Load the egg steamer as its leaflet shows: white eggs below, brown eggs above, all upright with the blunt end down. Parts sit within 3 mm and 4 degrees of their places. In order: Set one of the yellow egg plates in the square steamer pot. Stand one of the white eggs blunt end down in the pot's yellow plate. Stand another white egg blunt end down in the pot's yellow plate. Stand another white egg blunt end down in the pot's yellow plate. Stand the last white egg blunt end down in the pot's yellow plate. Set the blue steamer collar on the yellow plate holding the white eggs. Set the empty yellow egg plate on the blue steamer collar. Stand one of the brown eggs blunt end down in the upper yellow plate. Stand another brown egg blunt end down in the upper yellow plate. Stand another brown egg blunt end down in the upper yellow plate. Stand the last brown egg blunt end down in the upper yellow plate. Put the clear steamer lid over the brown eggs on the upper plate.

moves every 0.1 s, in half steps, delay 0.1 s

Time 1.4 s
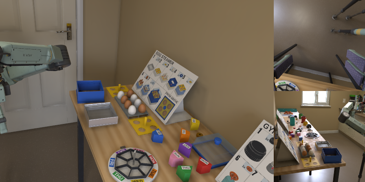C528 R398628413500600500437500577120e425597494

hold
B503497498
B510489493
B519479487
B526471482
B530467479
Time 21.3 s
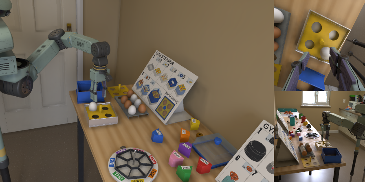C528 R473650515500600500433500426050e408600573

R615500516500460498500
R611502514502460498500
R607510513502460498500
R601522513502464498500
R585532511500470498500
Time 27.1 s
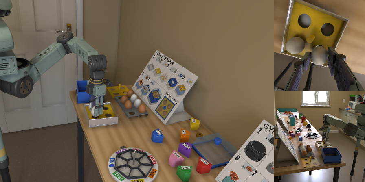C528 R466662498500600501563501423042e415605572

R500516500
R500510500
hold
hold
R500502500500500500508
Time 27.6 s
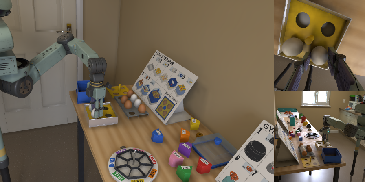C528 R466664498500600501563500423042e415605572

hold
hold
hold
R500490500
R500474500
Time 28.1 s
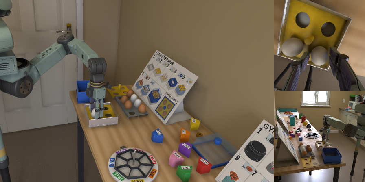C528 R466664498500600501563500423050e415605572

R504452502
R509434509500498500500e495480494
R530436523500490500500
R557456541500478500500
R579478557500468500500
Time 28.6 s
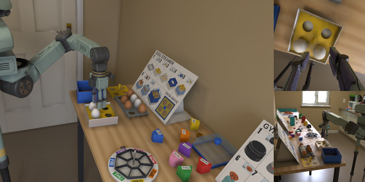C528 R473650503500600500569500428050e414601570

R585492562500464500500
R585498564500464500500
R583500563500464500500
R583502563502462498500e527508486
R585502564502462498500
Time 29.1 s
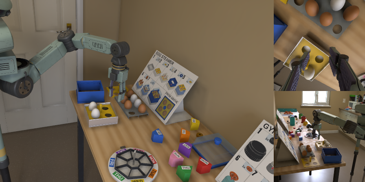C528 R494649519499600500589500454050e419601568

R587504562500462498500
R587504562500462498500
R581512559502464498500
R576524555502468498500
R562534546502476498500
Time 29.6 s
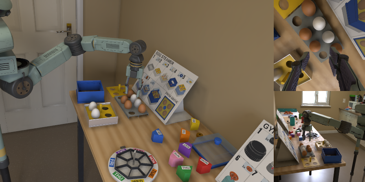C528 R515651535499600500599501484050e429604561

R540536530500486498500
R521528516
R508514505
hold
hold
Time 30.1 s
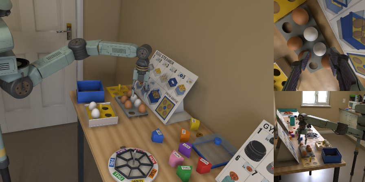C528 R520657539500600500600500490050e433607560

hold
R502518500
R500536498
R500548498
R500548500
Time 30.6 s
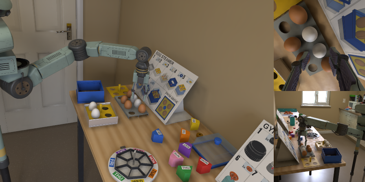C528 R520662539500600500600500490050e433610561

R500538500
R500526500
R500512498
hold
R500500500
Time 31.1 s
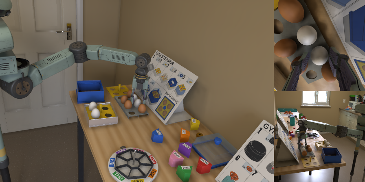C528 R520669539500600500600500490050e433613562

hold
R500500500500500500490
R500500500
hold
hold
R500498500
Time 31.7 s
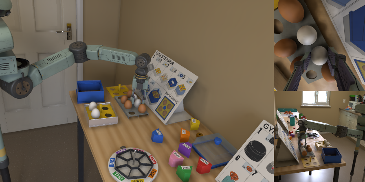C528 R520669539500600500600500490043e433613562

R500482500
R500460500500500500496
R498432500
R492416495500502500500
R463418483502508500500
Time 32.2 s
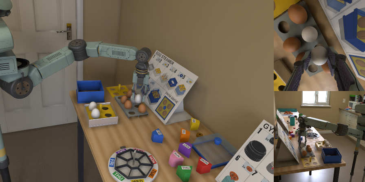C528 R520656539500600500599499490042e432607560

R432436470502514500500
R409462462500516500500
R397484457498516502500
R394498455498518504500e436492541
R392502452498520504500e439496537
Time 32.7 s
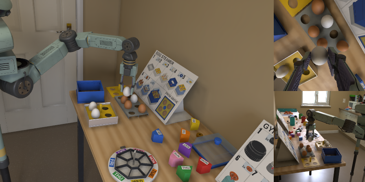C528 R497647529501600501597499476042e417599568

R399506457498518502500e445498529
R405512460500516502500e455516530
R428518470500510502500e477536528
R454520480e490534521
R479514490498502502500e495516510
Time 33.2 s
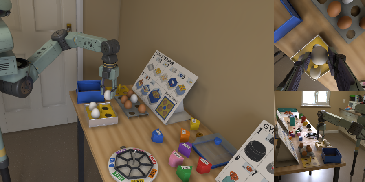C528 R477650520501600501594499465042e407603575

hold
hold
R500500500
R500502500
R500514500
R500528500
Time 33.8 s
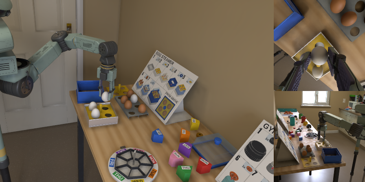C528 R476651519500600500594500465042e407604576

R500542500
R500550500
R500542500
R500532500
R500520500
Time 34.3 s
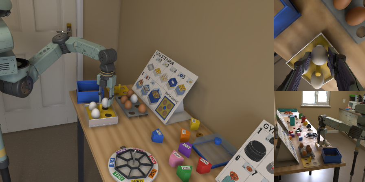C528 R476662519500600500594500465042e407608577

R500516500
R500508500
R500504500
hold
hold
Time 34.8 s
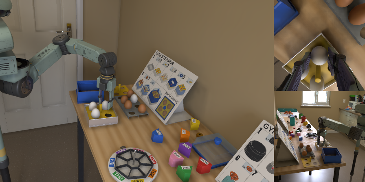C528 R476664519500600500594500465042e407609577

R500500500500500502510
R500500500500500502507
hold
hold
R500492500
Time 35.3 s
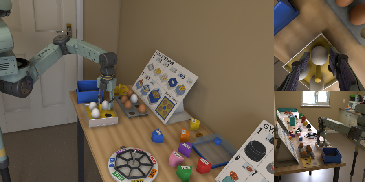C528 R476664519499600500594500465049e407609577

R500476500
R506452505
R515432511
R536436529500502500500e511484489
R562460550500504500500e523500490
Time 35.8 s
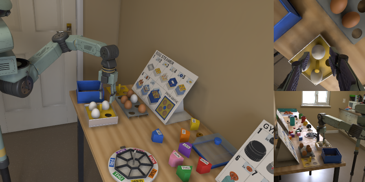C528 R480652522500600500593500464049e408605575

R579482565500506500500e531510489
R588494572500506500500
R588500574502506498500
R588504574502506498500
R584512570502506498500
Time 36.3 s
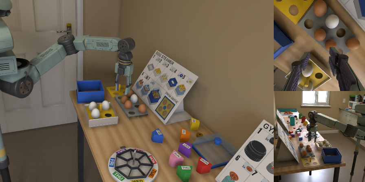C528 R501649540499600499591500459049e418607571

R577524563502504498500
R562532552502504498500
R541532536
R522526520
hold
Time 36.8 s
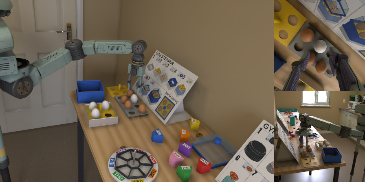C528 R514656552499600500590501457049e427612567

hold
hold
hold
hold
R500518500
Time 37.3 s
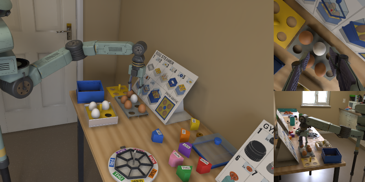C528 R515656552500600500590500457049e427612567

R500536500
R500548500
R500548500
R500538500
R500526500
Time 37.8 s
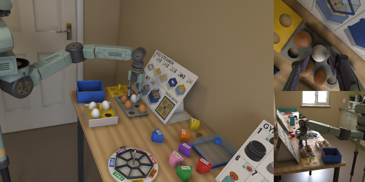C528 R515667552500600500590500457049e426617569

R500512500
R500504500
hold
hold
R500500500500500500491
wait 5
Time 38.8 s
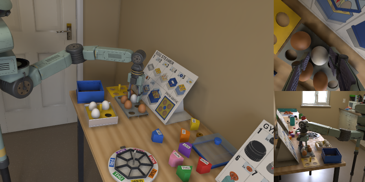C528 R515669552500600500590500457048e426618569

hold
hold
R500490500500500500496
R500476500
R500452500
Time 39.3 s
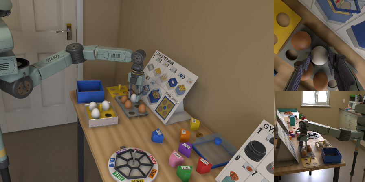C528 R515666552500600500590500457042e426616569

R500428498
R491416487500508500500
R475424464500520500500
R461446444500528500500
R452470432500534500500e481490510
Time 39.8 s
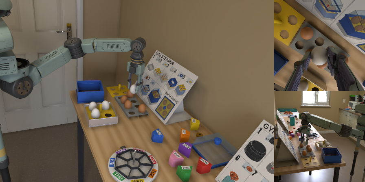C528 R511650547500600500586500449042e426609567

R448488427500536502500
R446496423500538502500
R446500425500538502500
R446500423498538502500
R446502423498538502500
